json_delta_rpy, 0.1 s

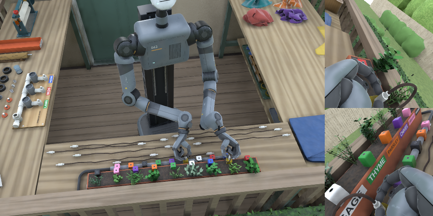R 625 -44 48, 82 25 -51, 15 -96 -22, 0, tips 16 35 107, 25 57 109, 6 45 63, -14 43 57. L 721 155 119, 84 -44 -31, -40 -90 18, 0, tips 17 -35 108, 25 -57 109, 6 -45 63, -14 -44 57. Base. Camera 1265 -319 1412, -59 15 -80, 27 96 -3

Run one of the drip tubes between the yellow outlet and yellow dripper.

{"right": {"thumb": {"thumb_x": -2.0, "thumb_y": -7.0, "thumb_z": 2.0}, "index": {"index_x": 0.0, "index_y": 8.0, "index_z": 4.0}}, "left": {"thumb": {"thumb_x": -1.0, "thumb_y": 4.0, "thumb_z": 2.0}, "index": {"index_x": 0.0, "index_y": -4.0, "index_z": 2.0}}}
